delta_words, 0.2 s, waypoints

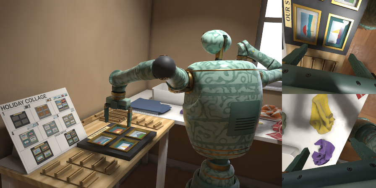R 669 299 1772, 0 100 -1, 11 -1 -99, 110. L -88 453 1240, 1 100 -1, 92 -1 -40, 110. Base. Camera 605, 1 24 97, 100 -6 0

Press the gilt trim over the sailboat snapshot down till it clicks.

R right 0 tipaway 0 L left 35 up 33 near 16 tipaway 0 open 1 B500500500
